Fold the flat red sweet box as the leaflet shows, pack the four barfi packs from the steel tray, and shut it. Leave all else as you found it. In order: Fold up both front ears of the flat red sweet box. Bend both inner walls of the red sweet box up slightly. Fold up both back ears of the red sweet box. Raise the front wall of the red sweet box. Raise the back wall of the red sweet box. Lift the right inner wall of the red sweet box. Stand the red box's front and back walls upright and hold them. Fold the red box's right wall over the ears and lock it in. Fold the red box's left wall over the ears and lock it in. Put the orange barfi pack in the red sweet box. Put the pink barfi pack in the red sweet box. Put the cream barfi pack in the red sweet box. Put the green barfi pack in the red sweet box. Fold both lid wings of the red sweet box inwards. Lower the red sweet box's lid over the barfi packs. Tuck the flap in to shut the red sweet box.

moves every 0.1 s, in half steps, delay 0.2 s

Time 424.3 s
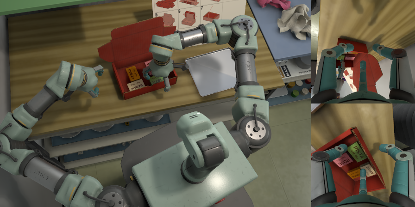C567 R519758391504600502439504421084t500452647i542525647m455526647e585697402 L453742378514589542403505522053t500535647i530483646m470483646e402705299

R624456580505512524500t500505500i496497500m510494500 L470482559505476480500
R638468589505512526500t500505500i496497500m504498500 L470482559505476480500
R630470595508514530500m504498500 L468482558507474481500
R609468606507516535500t500504499i495497499m503498499 L465484559507474481500
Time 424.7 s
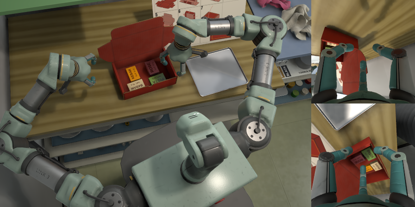C567 R535747402493600504435499424059t500463647i533519647m467519647e606691398 L447739388518586547402516509053t500535647i530483646m470483646e404707301

R569466615509518540500t500501500i499500500m502499500e588516450 L469484556507476481500
R523468623509520545500 L473488554506480482500
R484468625512522547500t500499500i501501500 L488490548505486487500
R462470624511524548500 L501492542502490492500
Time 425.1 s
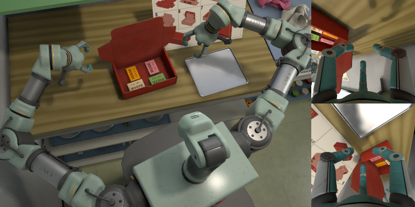C567 R552741421472595510429487430053t500466647i530517647m469518646e631694387 L442736399521582553404528495053t500535647i530483646m470483646e406710304

R450474608511520541500 L514494536
R441480581507516532500 L518494532
R437486548505510519500 L518496525
R439490524 L513498517
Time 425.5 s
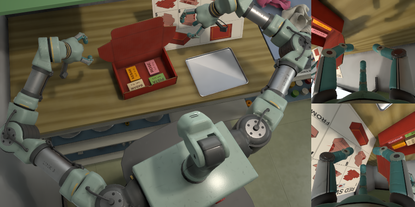C567 R546737443450584520427471438054t500465646i530518646m469518647e631698387 L442736407522581555406532490053t500535647i530483646m470483646e409710310

R454494508 L509498508
R472496500502500501500
L501496498
hold
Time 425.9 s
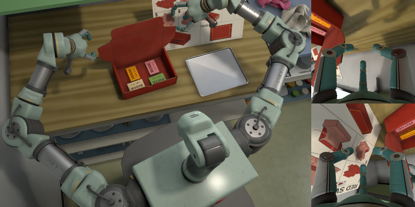C567 R536736448446581523426468440054t500465646i530518646m469518647e623699391 L445736410522581555406532490053t500535647i530483646m470483646e412710313

hold
hold
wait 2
R498496496
hold
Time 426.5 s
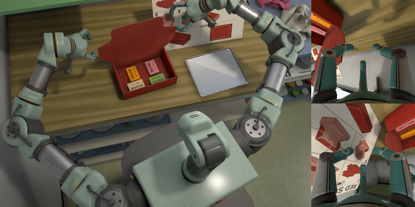C567 R535736448446581523427468440054t500465646i530518646m469518647e623700391 L445735410522581555406532490053t500535647i530483646m470483646e412710314

hold
R497496494502504501500 L498498508503502499500
R495496492502506501500 L499498518504506500500
R490496489 L508496518
R485496486503502499500 L516496509
R486496480508502502500 L521496496505500503500
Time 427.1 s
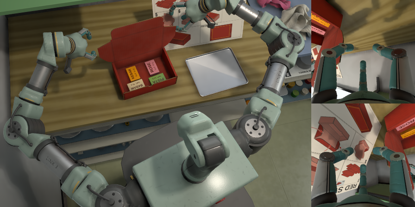C567 R535735448446580525425468442054t500465646i530518646m469518647e623700391 L445735413523580556406532492053t500535647i530483646m470483646e413710315

R491494472511500504500 L521496484511500504500
R499494469515500506500 L519494476515500506500
R501494466515500506500 L519494472516500505500i501497501
R501496466i501505501 L517496471
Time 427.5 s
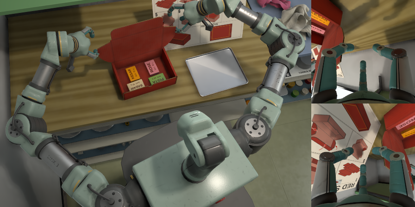C567 R533735446445579528425469441053t500465646i530515646m469518647e624700391 L447735413522579558405531494052t500535647i529485646m470483646e413711315

R501498463505500503500i501506501 L520500470506500501500i502494501
R496502456500500500500i502507501e510496494 L530502469500500500500i502493502
R489502445496500500500i503509502 L542504464497500498500i503492502
R481504438494496499500i504510502 L553506466495504497500i504490502
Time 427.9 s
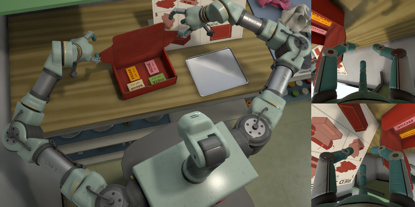C567 R534735441443575533426471439052t500465646i529512646m469518647e629701388 L450735408520575563404529496051t500535647i529488646m470483646e410713311

R472506437495490501500i503514502 L560508473496510495500i505488502
R466510447494476510500i503512502 L557512482503524488500i504489501
R464514458492460521500i502510501 L552514491508540479500i502491501
R466516466487446525500i501507501 L546516497509554473500
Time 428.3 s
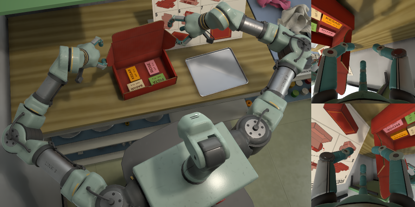C567 R532736430442576529429470437055t500465646i531517647m469518647e630701387 L459736402524576560405530500054t500535647i531483647m470483646e410715310

R465516472486438524500i501505500 L541516501507562472500i500495500
R465516477482434519500i501503500 L539518505500566472500
R466518480482432515500i501502500 L536518505498566476500i500497500
R473518475495438513500i500501500 L535520500504562486500
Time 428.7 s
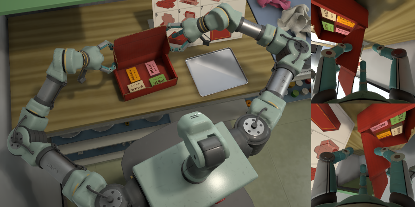C567 R526738424429570506452458423056t500465646i531522647m469518647e630705387 L467738402549569553413542526055t500535647i531479647m470483646e412721310

R483522467510444511500i500499500 L533522487514554499500i500499501
R496528460528452503500m501500500 L527528474524548519500i500500501
R506534459544456493500i499498500 L520532466528542535500i499502500m500499500
R509538466551458481500i498497500 L510536467525542547500i498503500
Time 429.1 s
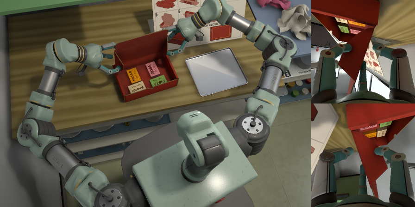C567 R521742420427563475487452413057t500465646i532522647m469517647e621710392 L473742402572563530433549556056t500535647i532478647m470483646e417722317

R510538476549460473500i497496500 L506540474518540552500i498504499
R505532484541466471500m503501500 L503534483511534548500i497504499
R503526490530476476500i496497499 L502526489505524538500i497504499
R501514494518486485500i497498499m503502500 L500514493502514524500i497503499
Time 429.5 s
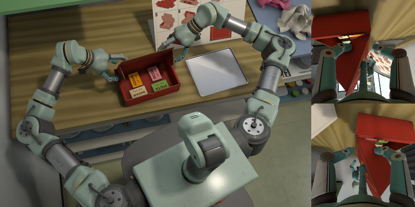C567 R523749414439576476509476403057t500465646i532520647m468517647e619708393 L476749396562575523442524578057t500535647i533479647m468483646e417719318

Ri497498499 Lm502499500
Li497501500m502499501
hold
Ri498500500
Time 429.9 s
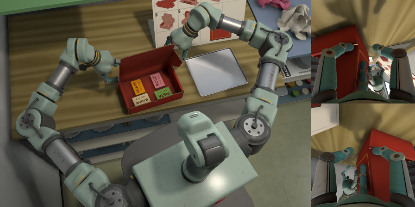C567 R524753414451585480518488402054t500465646i530517646m470518647e616705394 L475753395550585518448512585054t500535647i531483646m469482646e418714320

R499496497500502500500m501500500 L499496497501498498500
R504498500497510501500 L492498498500490496500
R513500505495520504500i498501500m500499500 L480500495500480493500m501500499
R526502515488538509500m499499500 L464502495496464486500i498499500
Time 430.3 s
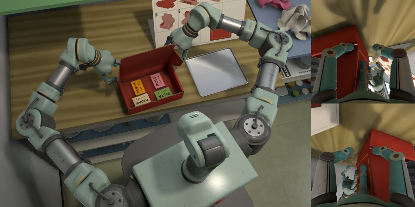C567 R524753414451585481517487402053t500465646i530516647m471518647e617705394 L475753395550585519447513584053t500535647i530484647m470482647e418714320

R539504521483554513500i500501500 L452506490496450479500i500499500m499501499
R541512513476568516500i501501500 L455512482495436474500i501499500
R540520498474574517500i502500500 L465520472492428470500i502500500
R537526485473580519500e574512449 L477524463492422467500
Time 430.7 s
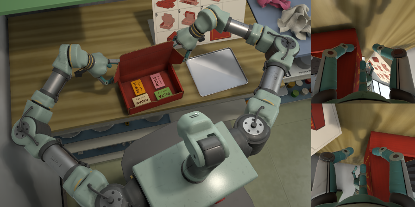C567 R529754418441580489489479403053t500465646i529517646m470517647e626708389 L468754395552580531428521566053t500535647i529483647m470483646e413720312

R535526481473580519500i501500500 L484526460492420467500i501500500
R528524480475574518500 L489526463493426468500
R523520481477562515500 L492522470495438474500
R506514482485542510500 L503516483495456481500
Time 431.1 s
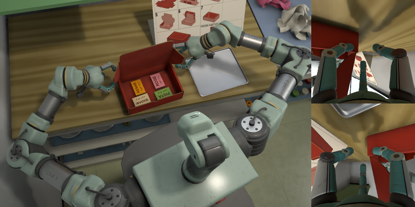C567 R535759416431572508451461422053t500465646i530517647m470517647e639710380 L465759389547572550412539527054t500535647i530483647m470483646e409733297

R493510484490524506500 L514512492497474489500
R481506484 L521508501
R479504488 L521506503
R482500499 L511502509
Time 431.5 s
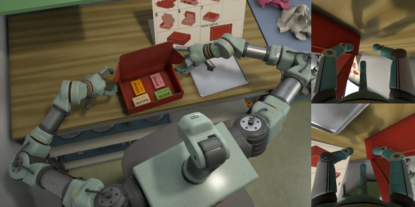C567 R536761414430570516439453436054t500465646i530517647m470517647e641711377 L466761388542570558412547508054t500535647i530483647m470483646e409738293

R485498514 L503498515
R483498532502498501500 L493498528500498500500
R479498548i501503501 L487498541500496500500i501497500
R476498556500496500500i501504501 L483498548i501496501
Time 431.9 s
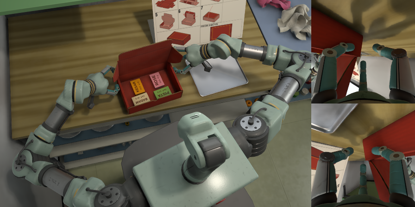C567 R533762415430570516439453436052t500465646i530515646m470517647e639712379 L467762391542570558412547507053t500535647i530485646m470483646e411739296

R477498558500496500500 L485498549500496500500i501495501
R480496549i501505501 L487498541
R486496536 L490498529i501494501
R498494522i502505502 L487496513i502494501
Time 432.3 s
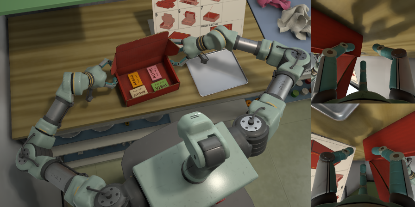C567 R529762425430570514440453435052t500465646i529515646m470517647e633714384 L464762399541570559412547505053t500535647i530485646m470483646e413738301

R511492513i502506502 L482494499
R530484513 L469484486502498501500i502495501
R540472514503500499500i500502500 L458472480i501498501
R537446508508504495500i499498499 L464446479502494508500i500502500
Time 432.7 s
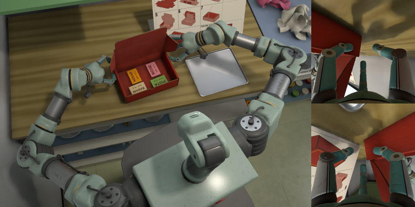C567 R530762429430570514441453435055t500465646i531520648m470517647e632714384 L462762401541570559412547505055t500535647i531480647m470483646e413737302

R525420501515508490500i499497499 L479420481504492516500
R512400491520510486500 L493400484505490524500i499503499
R507394488523512485500 L501394487505488526500
R501400487520510486500e499456506 L506400490505490524500
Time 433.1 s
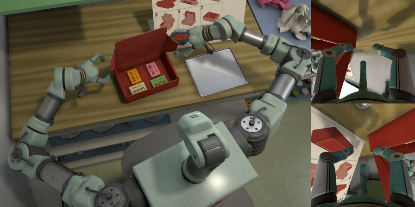C567 R536750430434572521436460434054t500465646i530518647m470517647e636708382 L456750397532571562408540502055t500535647i531481647m470483646e408729300

R495412488518508490500 L510412492503492518500
R490432489 L514434496503494511500
R486452489 L514454499
R489472491501502498500 L512474500
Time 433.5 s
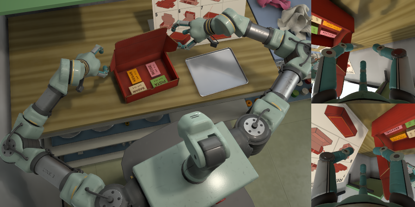C567 R536736429440573532431471434054t500465646i530518647m470517647e636702382 L457736396521573565404529498054t500535647i531482646m470483646e407719304

L504486500
hold
hold
hold
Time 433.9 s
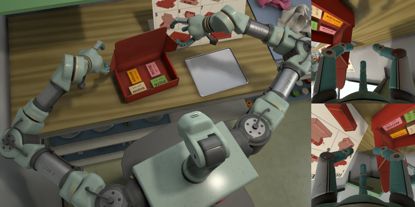C567 R535731428441573533430473434054t500465646i530518647m470517647e635700384 L459732397519573566404528497054t500535647i531483646m470483646e408715306

R493498489500498500500 L511498493498502499500
R484500479498494499500 L522500490498504499500
R478502471495488501500 L532502489498510496500
R473504470491482504500 L533506492497518489500
R471506474486470512500 L533508499498532480500
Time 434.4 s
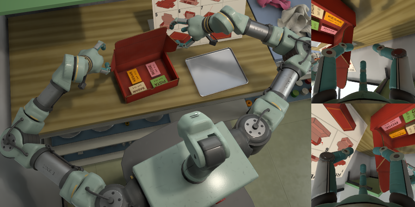C567 R534732427440574532430473433054t500465646i530518647m470517647e634700384 L460731396520573565404528498054t500535647i531483646m470483646e408715307

R468508479482458519500 L532510505500544472500
R470512484478450522500 L530512508499550469500i500499501
R469514486475446518500 L529514510497554470500
R470514484476444514500 L528514512493556473500i500498501
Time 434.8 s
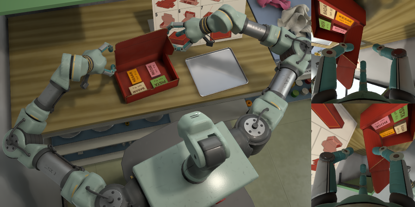C567 R528733422431571512447462424053t500465646i530516646m470517647e632704386 L467733396541571557410539517054t500535647i530484646m470483646e410721307

R471514483477444512500i501502500 L527516509492556474500i500497501
R475516479485448510500 L527516502499550483500
R483518474497456510500i501503500 L527518490507540492500
R494522466516468509500 L524522479520528505500i500497500
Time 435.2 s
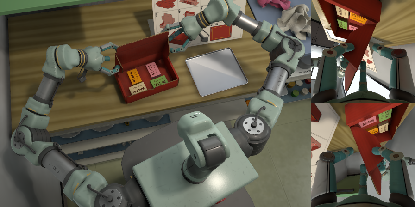C567 R524736419426565482474448419053t500465646i530516646m470517647e625707390 L472736398565565539425553539053t500535647i530484647m470483646e414722312

R504526463531480511500i500503501 L520526470529518515500
R509524466535490511500 L516524470532510517500i500498500
R509520473532494509500m500501500 L511520474528506516500
R506512482 L506512485517504510500
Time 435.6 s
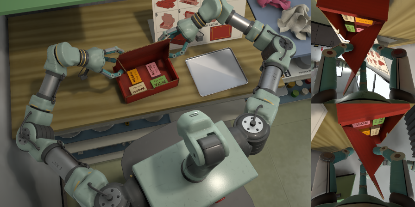C567 R522741414428562470497454411055t500465646i532518647m469517647e624710390 L477741395572562531434546560055t500535647i530482647m469483646e415726311

R501506491i498500500m501501500 L502506492509502505500m501499501
R498502496502500501500 Lm502499501
R497500498502500501500 Li499500500
Ri497499500m502500500 Li499501500
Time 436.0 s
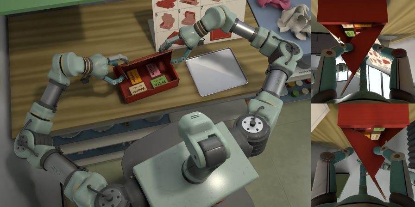C567 R524743412426563476500464407056t500465646i532519647m468518647e626711388 L478743392569563536433536565056t500535647i531481647m469483646e414728309

hold
R499498497501500498500 L499500497i498502499
R500504496505494496500i497498499m503500499 L500504496500504504500m503500499
R501510491510488492500 L501512494500512512500i498502499
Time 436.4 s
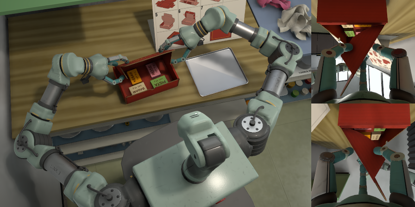C567 R523743412426563476500464407056t500465646i531519647m469518647e627711388 L478743393569563536433536566056t500535647i532481647m469482647e413728309

R503520488516480484500i497498499 L501520491500522523500
R504528486522474478500i497498499 L500528488500530532500i497502500
R503532488530470473500m504500500 L500532488502532540500m503500499
R502532489533470471500i496499499 L502532489502530543500
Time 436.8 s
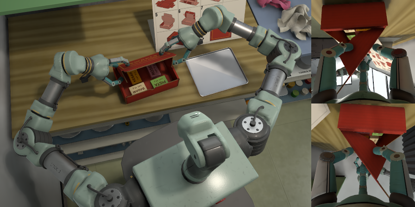C567 R524746410434570474507472404055t500465646i531518647m468518646e624710390 L478747391565570528437528573055t500535647i531483646m469482647e414724311

R500526493529476475500 L501526491504524537500
R499520495521484480500 L501518494502516529500i499500500
R500510496513492489500m504499499 L499510495501508517500i501499500
R500504496506496494500i499500500
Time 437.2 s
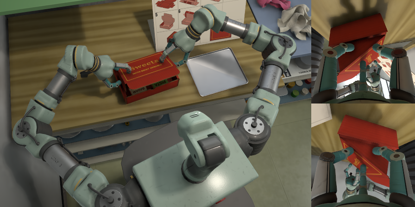C567 R525752410449583478519486403053t500465646i529517646m470518647e619707393 L477752390552583520445514582052t500535647i529484647m470482646e416717316

Ri502500501m503499500 L499500497m501500500
R499500497m502499500
hold
Rt500499501i501501500m501499500 Lm501501501
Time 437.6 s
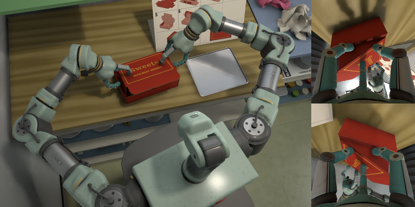C567 R525753410452585479521488403052t500465646i529517646m471518646e618706393 L477753390549585520445512583053t500535647i530483647m471482646e416716317

hold
R500494496501500498500t500490501i508505500m493504501 Lm500501501
R503486495503498495500t500479500i515508500m484509500
R504468493507496488500t500470499i521512500m475514500
R507448492511492481500t500474499i523513500m474515499
R505432484514488473500i517510499 Lm500499500
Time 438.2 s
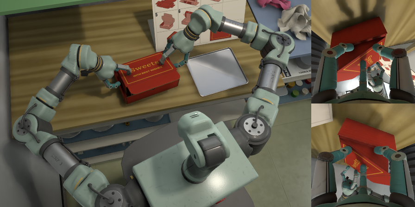C567 R525752409453586480521489403075t500452647i539522647m463522647e618705394 L477753390549585520445512583053t500535647i530483647m471483647e416716317

R500426477517486468500t500494500i510506499m490505499e449422519
R485432463517486468500 Lm499499499
R468448451516486470500
R453466442512488472500
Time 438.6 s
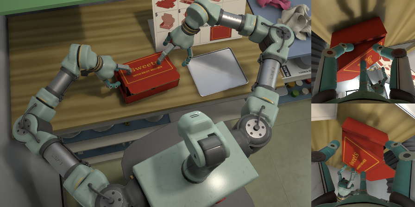C567 R526741407469594485527493404121t500431647i559534647m441534646e611693397 L477753390549585520445512583053t500535647i530483647m470483647e416716317

R446478438510488476500
R443482439507490476500 Lm501498500
R443484436506490478500
R446488438508492479500 Lm501498501
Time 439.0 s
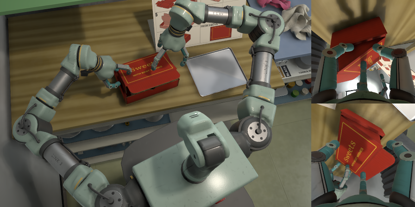C567 R520736399484598490532496405122t500431647i559534646m440534646e599686399 L477753390549585520445512583054t500535647i530483647m469483646e416716317

R449490440508492482500
R461500449506494485500 L497490501500502500500
R478512459503496490500 L490478506
R495522469 L482472527507510500500m502498500
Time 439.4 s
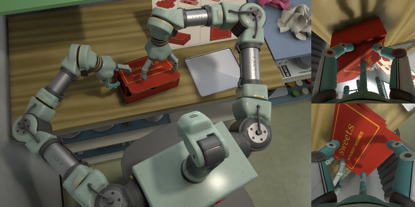C567 R510734388499600494537495407122t500431647i559534646m440534646e579679400 L477753390549585520445512583054t500535647i530483647m469483647e416716317

R505528475 L476478556523526497500m502499500
R508530482 L477492579537542496500m501501500
R506528485 L478506592547552495500m500502500
R505528487 L482514594552556494500
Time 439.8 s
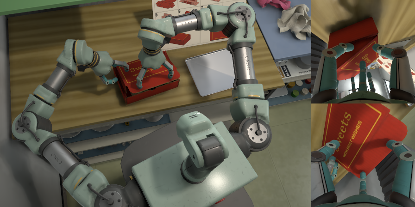C567 R508738383502600495538495408122t500431647i560534646m440534646e576681400 L474749396552583521454506588054t500535647i530483647m470481647e418714320

R505530487500498500500 L486520591552558494500
R506536485 L507524571547550495500
R507544483503500502500 L544530535536536498500
R508546482508500502500 L568536503523522500500
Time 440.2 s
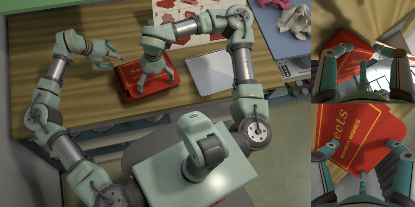C567 R509742381502600495538495408122t500431647i560534646m440534646e576684401 L471751411562575525481483597054t500535647i530483647m470483647e425715327

R507546483513500505500 L564536487
R504538486515500506500 L544534484
R503532490513500505500 L522534490
R502528492513500505500 L509528493
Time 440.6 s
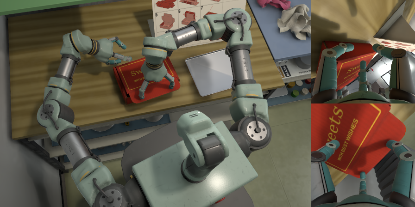C567 R510752378500600500538500408122t500431647i559534646m440534646e576690401 L481758415567570525498467595054t500535647i530483647m470483647e431722330

R503528490518500508500 L502516497
R503530490526500511500m501501501 L502512497500500500500m502498500
R503530495536500514500
R502530497537500515500 Lm504497500
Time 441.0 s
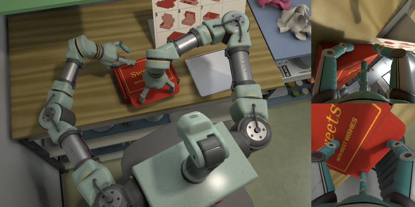C567 R511756377497600508538508408122t500431647i560534646m440534646e576692402 L482762414568569525498467594055t500535647i530483647m467485647e431724329

R501528498533500515500 Lm505496500
R503520495523500511500 L503506499
R507508483511500504500i499501501m501500500 Lm506495500
R513500475500500500500
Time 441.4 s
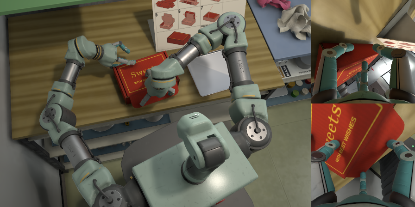C567 R511761377489595528537530412123t500431647i561534646m440535647e573693401 L483762414568569525498467594055t500535647i530483647m466486646e432724329

R516494470492500498500i498500501 Lm507495501
R515494471490500497500 Lm508494501
R508494482i498499501
Lm509493500
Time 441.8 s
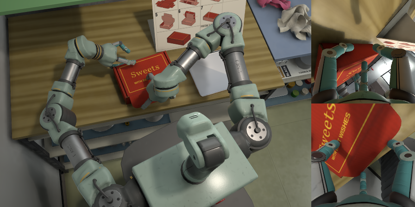C567 R512762374488594530536533413123t500431647i561535646m440535647e571693401 L483762414568569525498467595055t500535647i530483647m466485646e432724330

Ri500499500 Lm509493500
Lm509492500
Lm510492500
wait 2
R502498501 Lm510492499
Lm511491499
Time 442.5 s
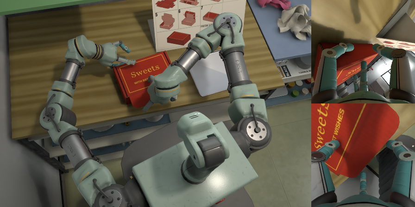C567 R513761371488595528537530412122t500431647i559534647m440535647e571693401 L483761414568568525498467595054t500535647i530483647m468484647e432724330

hold
hold
L501504498m511491499
R500498500498500499500 L502498501
L498492511501502503500m511491499
